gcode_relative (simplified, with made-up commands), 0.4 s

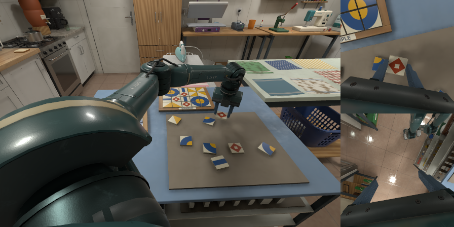R 299 -375 1241, 0 0 -100, 0 100 0, 110. L 598 397 970, 11 9 -99, 53 -85 -1, 48. Base. Head 55 38. Camera 79 71 1407, 45 65 -61, 82 -57 0

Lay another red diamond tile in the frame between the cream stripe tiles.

T2 G91 G1 X-71.2 Y59.3 Z2.3 A-0.2 B-0.1 C5.9 S39.3
